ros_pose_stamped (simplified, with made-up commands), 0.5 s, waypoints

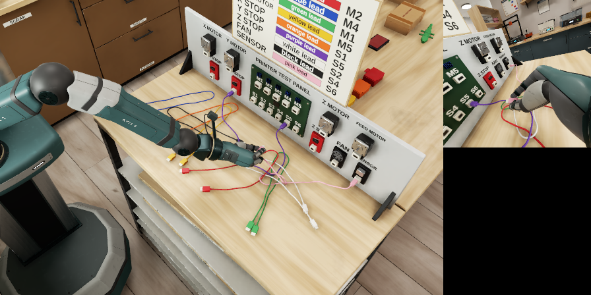R 573 607 82, 3 87 -49, 100 -3 1, 1, tips 8 32 126, 17 52 126, 6 44 66. Base. Camera 1023 33 1009, -45 42 -78, 69 73 -1
pose: {position: {x: 0.5727, y: 0.6072, z: 0.0818}, orientation: {x: -0.619, y: -0.601, z: -0.366, w: 0.350}}
gripper: {position: 0.0012}
thumb: {thumb_x: 0.0083, thumb_y: 0.0319, thumb_z: 0.1256}
index: {index_x: 0.0167, index_y: 0.0519, index_z: 0.1258}
middle: {middle_x: 0.0063, middle_y: 0.0444, middle_z: 0.0662}
base: {forward: 0.0000, left: 0.0000, turn_left: 0.000}

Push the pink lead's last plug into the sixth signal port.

pose: {position: {x: 0.5432, y: 0.5250, z: 0.0468}, orientation: {x: -0.644, y: -0.622, z: -0.322, w: 0.308}}
gripper: {position: 0.0000}
thumb: {thumb_x: 0.0131, thumb_y: 0.0476, thumb_z: 0.1217}
index: {index_x: 0.0187, index_y: 0.0382, index_z: 0.1210}
middle: {middle_x: 0.0063, middle_y: 0.0454, middle_z: 0.0627}
base: {forward: 0.0000, left: 0.0000, turn_left: 0.001}
